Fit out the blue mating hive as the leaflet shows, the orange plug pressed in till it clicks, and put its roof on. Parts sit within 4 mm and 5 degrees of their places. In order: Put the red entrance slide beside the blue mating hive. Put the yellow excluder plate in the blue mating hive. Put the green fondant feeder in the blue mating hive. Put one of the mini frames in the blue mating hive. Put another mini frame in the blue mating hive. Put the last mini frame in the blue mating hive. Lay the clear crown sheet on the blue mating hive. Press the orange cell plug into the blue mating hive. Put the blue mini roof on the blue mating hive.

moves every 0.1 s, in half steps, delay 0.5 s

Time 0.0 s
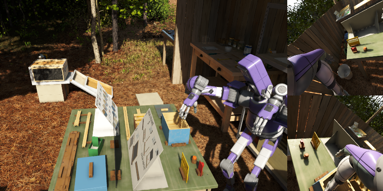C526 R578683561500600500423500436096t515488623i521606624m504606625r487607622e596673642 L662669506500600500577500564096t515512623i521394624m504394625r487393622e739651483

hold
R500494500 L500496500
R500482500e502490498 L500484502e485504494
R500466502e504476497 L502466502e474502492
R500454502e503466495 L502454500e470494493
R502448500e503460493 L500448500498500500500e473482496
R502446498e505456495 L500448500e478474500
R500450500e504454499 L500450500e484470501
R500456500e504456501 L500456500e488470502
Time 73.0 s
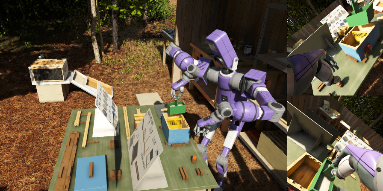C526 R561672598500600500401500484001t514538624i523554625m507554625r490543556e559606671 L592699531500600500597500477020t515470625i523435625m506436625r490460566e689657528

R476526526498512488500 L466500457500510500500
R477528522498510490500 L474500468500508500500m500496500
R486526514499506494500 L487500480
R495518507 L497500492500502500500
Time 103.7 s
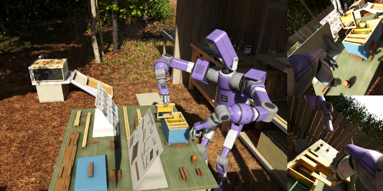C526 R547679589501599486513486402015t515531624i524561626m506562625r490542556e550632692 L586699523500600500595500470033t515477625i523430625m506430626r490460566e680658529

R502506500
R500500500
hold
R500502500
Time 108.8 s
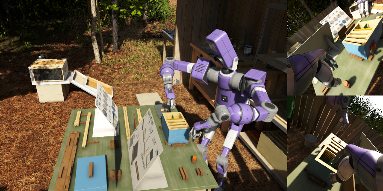C526 R556702625500600493512494401029t515525624i524569625m506569625r490540566e567654726 L586699523500600500595500470033t515477625i523430625m506430626r490460566e680658529

R486552596
R488554585506500499500
R490556573
R492552550
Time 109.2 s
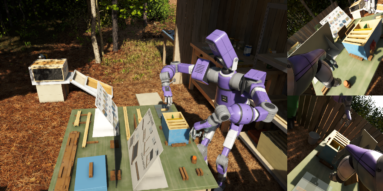C526 R553708646500600496513496401029t515525624i524569625m506569625r490540566e583665738 L586699523500600500595500470033t515477625i523430625m506430626r490460566e680658529

R495546529502500502500e513502504
R498532512
hold
hold
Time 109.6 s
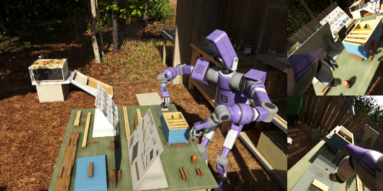C526 R550719664500600498513498401029t515525624i524569625m506569625r490540566e595671742 L586699523500600500595500470033t515477625i523430625m506430626r490460566e680658529

hold
R500502500
R500514500
R500528498
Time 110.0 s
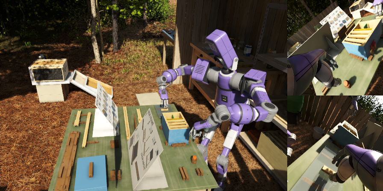C526 R550727670500600499513500401029t515525624i524569625m506569625r490540566e597671743 L586699523500600500595500470033t515477625i523430625m506430626r490460566e680658529

R498532498500500498500
R498526500
R500514500
hold
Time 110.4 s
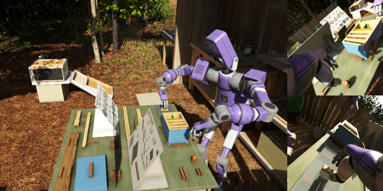C526 R550728670500600500513500401029t515525624i524569625m506569625r490540566e597672743 L586699523500600500595500470033t515477625i523430625m506430626r490460566e680658529

hold
hold
Rt500505500i500495500m500496500
hold
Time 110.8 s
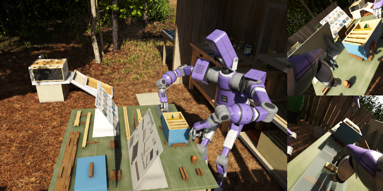C526 R550734670501600500513499401029t515525624i524569625m506569625r490540566e596672742 L586699523500600500595500470033t515477625i523430625m506430626r490460566e680658529

Ri500495500m500496500
Rt500504500i500495500m500496500
Rt500504500i500495500m500496500
Ri500495500m500496500
Rt500504500i499500500m500496500
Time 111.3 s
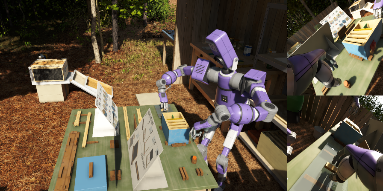C526 R550734670500600499513499401022t515528624i524566625m506566625r490540566e596672742 L586699523500600500595500470033t515477625i523430625m506430626r490460566e680658529

Rt499500500i499499500m501500500
Rt500508498i499495499m500498499r500500499
Rt501515495i499491497m500494497r500500497
Rt502520493i499489496m499491496
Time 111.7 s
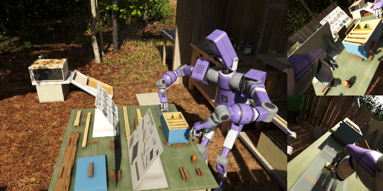C526 R550734670500600499513499401014t515532625i524561626m506561625r490540566e596672742 L586699523500600500595500470033t515477625i523430625m506430626r490460566e680658529

Rr500500497
R500488500t502519493i498489496m500491496r500500497
R500466500
R502440488r500500497
R505422471
R506414452m499491496r500501497e468476493
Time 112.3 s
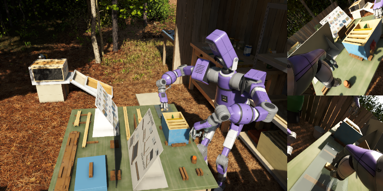C526 R550734670500600500513499401011t515534624i524560625m506560625r490540563e596672742 L586699523500600500595500470033t515477625i523430625m506430626r490460566e680658529

R508414438
R510418427
R511426421r500501498
R512436415500500500500
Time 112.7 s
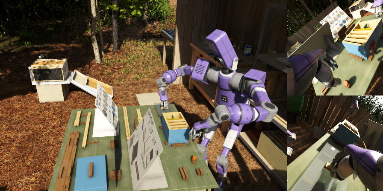C526 R550725668500600499513499401011t515534624i524559625m507560625r490541560e595671742 L586699523500600500595500470033t515477625i523430625m506430626r490460566e680658529

R513444407
R514456398
R514474398
R515486394
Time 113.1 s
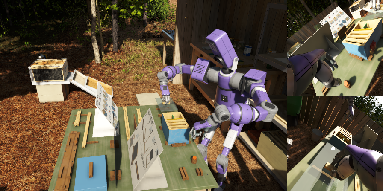C526 R552708655500600500513500401011t515534624i524559625m507560625r490542557e585665738 L586699523500600500595500470033t515477625i523430625m506430626r490460566e680658529

R514496392
R514500392e436440405
R516502390e442450398
R515502394e454458396
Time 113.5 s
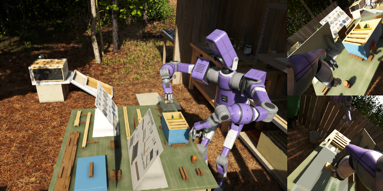C526 R554697636500600500513500401011t515534624i524560625m507560625r490542556e568654727 L586699523500600500595500470033t515477625i523430625m506430626r490460566e680658529

R513500396e465458396
R511504409
R509510430
R505518455
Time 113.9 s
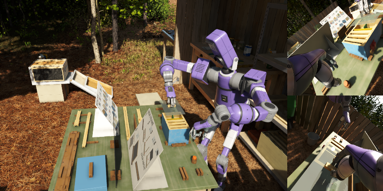C526 R557696614500600501513501401011t515534624i524560625m507560625r490542556e554642708 L586699523500600500595500470033t515477625i523430625m506430626r490460566e680658529

R500520478
R499516492
R498508498
Rt503519493r499501500
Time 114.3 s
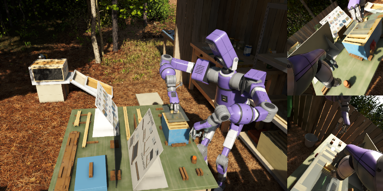C526 R560697594501600501514500401011t515534624i524560625m507560625r490542556e549635688 L586699523500600500595500470033t515477625i523430625m506430626r490460566e680658529

hold
hold
R500512502498502500500
R498526502498504498500
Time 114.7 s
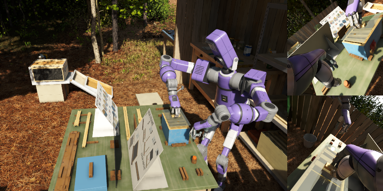C526 R561700589500600500513500401011t515534624i524559625m507560625r490542556e548635685 L586699523500600500595500470033t515477625i523430625m506430626r490460566e680658529

R498528502498504498500
R498522500
hold
R500504500
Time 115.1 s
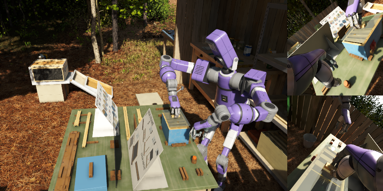C526 R561701589500600500513500401011t515534624i524560625m507560625r489543556e548635685 L586699523500600500595500470033t515477625i523430625m506430626r490460566e680658529

hold
hold
Rt502510497i499495498m499495498
R500500500t500499500i500499500m500499500
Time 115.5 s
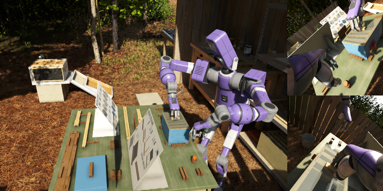C526 R560706590501600498511498401011t515534624i524560625m507560625r489543556e548637685 L586699523500600500595500470033t515477625i523430625m506430626r490460566e680658529

Ri500501500m500501500
Rt500499500i500502500m500502500
R500500500t500499500i500502500m500502500
Rt500498500i500503500m500503500
Rt500494500i500505500m500505500r500498504
Rt500495500r500499505
Ri500503500r501499505
R501488504t500497500i500503500m500503500r501499505 L500506498
R500456510t500496500i500505500m500504500r500499505 L497518494500502500500
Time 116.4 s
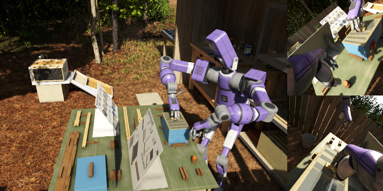C526 R560706590501600498511498401017t515531624i524563626m507563625r489543556e548637685 L586699523500600500595500470033t515477625i523430625m506430626r490460566e680658529

R497436531500504500500i500504500m500504500r500499504 L495532493500504500500
R492444564500508500500 L495540493500504500500
R491466595502510500500 L494546491500506500500
R490480609502512500500 L492548491500506500500
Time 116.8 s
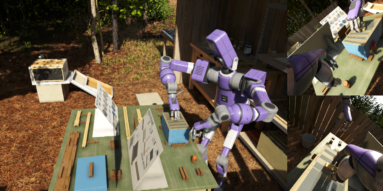C526 R560705590501600498511498401026t515526624i524567626m507568625r490541562e548637685 L586699522500600500595500470033t515477625i523430625m506430626r490460566e680658529

R490486611502512500500 L492550491498506500500
R490488611502512500500 L494548491498504500500
R490488611502512500500 L495544493500504498500e485512507
R490488611502512500500 L495540493
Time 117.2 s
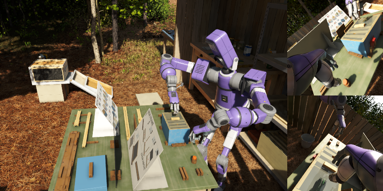C526 R559695601500600498507498400033t515523624i524571626m507571625r490540566e552636700 L585707521500600500594500467033t515477625i523430625m506430626r490460566e678662530

R490490609504512499500e579578574 L495534495500502500500
R490490601504512499500e574562555 L499530496
R492492588504510499500 L499524496
R493494568502506502500 L500520498
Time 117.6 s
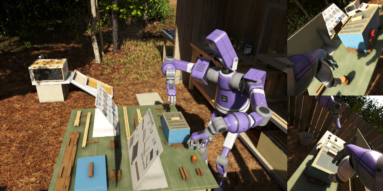C526 R557692624500600498498498400034t515523624i524571626m507571625r490540566e564650723 L584717519501600500593499464033t515477625i523430625m506430626r490460566e674666531

R493496546502504502500 L498514500498502500500
R495498521 L500508500
R499500506 L500504500500500500500
hold
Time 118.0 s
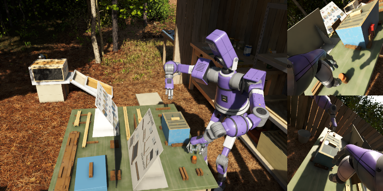C526 R556689645500600499490499401034t515523624i524571626m507571625r490540566e579665735 L583723518501600500593499463033t515477625i523430625m506430626r490460566e672669532

R500500500
L500504500
L500518500
L500530500
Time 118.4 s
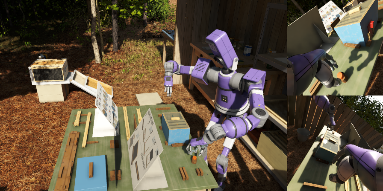C526 R555689651499600499488499401034t515523624i524571626m507571625r490540566e584668737 L583725518501600499593499462033t515477625i523430625m506430626r490460566e672670533

L500532500
L500522500
L500512500
hold
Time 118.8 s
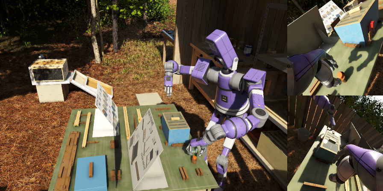C526 R555689651499600500488500401034t515523624i524571626m507571625r490540566e584668737 L583727518501600500593499462033t515477625i523430625m506430626r490460566e672671533

hold
hold
Lt500493500i500505500m500505500
Lm500506500
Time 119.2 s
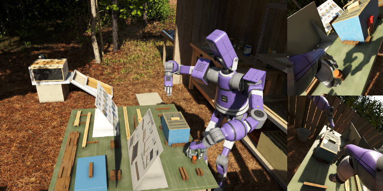C526 R555689651499600500488500401034t515523624i524571626m507571625r490540566e584668737 L583731518501600500593499462033t515477625i523430625m506430626r490460566e671673534

Lt500493500i500505500m500506500
Lt500494500i500505500m500506500
Lt500495500i500505500m500506500
Lt500497500i500505500m500506500
Lt501491497i500504499m500504498r500500499
Lt502480493i499508497m500508495r500500497
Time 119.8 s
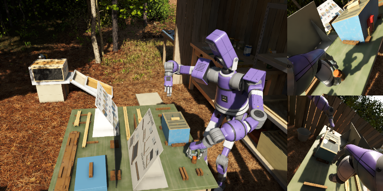C526 R555689651499600500488500401034t515523624i524571626m507571625r490540566e584668737 L583732518501600500593499462022t515472625i523434625m506434626r490460566e671673534

Lt503471488i498513495m499513493
Lt503472488r500500497
L500490500i497515495m499514494r500500497
L500470500t503473489
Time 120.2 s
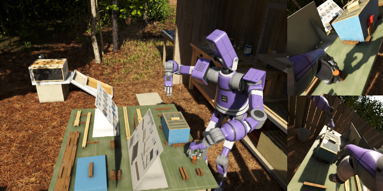C526 R555689651499600500488500401034t515523624i524571626m507571625r490540566e584668737 L583731518501600500593499462016t515469625i524438626m506439627r490460566e671673534

L499444504r500500497
L495424517e508460487
L486414537i498515494r500499497e504454487
L477416559
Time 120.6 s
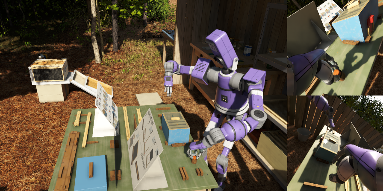C526 R555689651499600500488500401034t515523624i524571626m507571625r490540566e584668737 L583732518501600500593499462013t515466624i524438626m506439625r490459563e671673534

L473428571
L471432580r500499498
L469436584
L468444588
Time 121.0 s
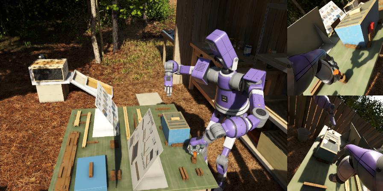C526 R555689651499600500488500401034t515523624i524571626m507571625r490540566e584668737 L582719520500600499593499462013t515466624i524437626m506439626r490459559e673666531

L465452595e465468508
L464462599
L464472599
L463482597
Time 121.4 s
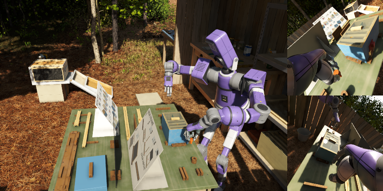C526 R555689651499600500488500401034t515523624i524571626m507571625r490540566e584668737 L577704535501600499593499462013t515466624i524438625m506439626r490458557e670659531

L466494589
L473508571
L482516550
L490520528e487502508
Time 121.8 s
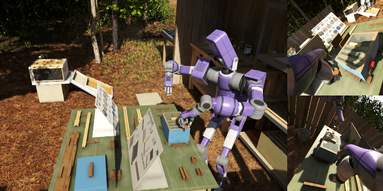C526 R555689651499600500488500401034t515523624i524571626m507571625r490540566e584668737 L570695555501600499593499462013t515466624i524438625m506439626r490458556e662654533

L496516511
L500510502
hold
hold
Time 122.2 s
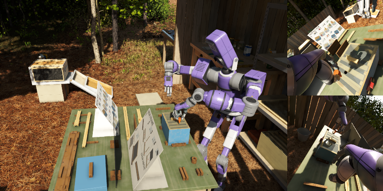C526 R555689651499600500488500401034t515523624i524571626m507571625r490540566e584668737 L564694572501600500593499462013t515466624i524438625m506439626r490458556e654654537

hold
L500508500503500504500
L502516500503500506500
L502522498503500506500
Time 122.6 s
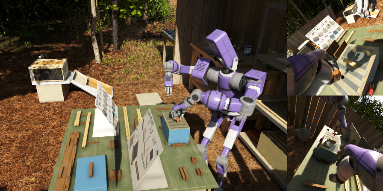C526 R555689651499600500488500401034t515523624i524571626m507571625r490540566e584668737 L563697574501600500593499462013t515466624i524438625m506439626r490458556e654654538

L500524500
L500526500
L500524500
L500520498
L500520500
